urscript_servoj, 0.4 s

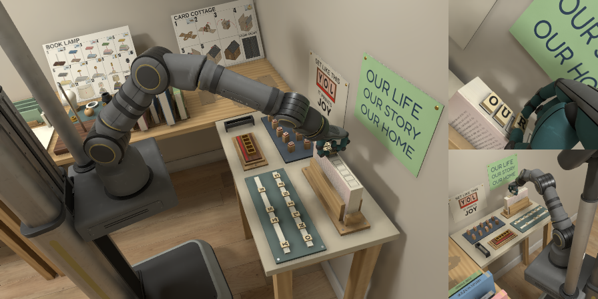R joints 22 39 -14 78 43 32 -51, 590 -256 143, 6 -1 -100, 98 -17 6, 8, tips 15 24 90, 16 52 92, 5 38 53. Torso joints 524. Base. Camera 183 -730 713, 19 74 -65, 92 -37 -15
servoj([0.3773, 0.6801, -0.2425, 1.3535, 0.7532, 0.5585, -0.8824])
rq_move(229)
set_thumb([0.015, 0.024, 0.090])
set_index([0.016, 0.052, 0.092])
set_middle([0.005, 0.038, 0.053])
set_torso([0.524])
set_base([0.000, 0.000, 0.0000])

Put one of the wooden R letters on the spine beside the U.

servoj([0.3850, 0.6866, -0.2317, 1.3603, 0.7632, 0.5456, -0.8974])
rq_move(221)
set_thumb([0.015, 0.022, 0.091])
set_index([0.015, 0.054, 0.091])
set_middle([0.005, 0.038, 0.052])
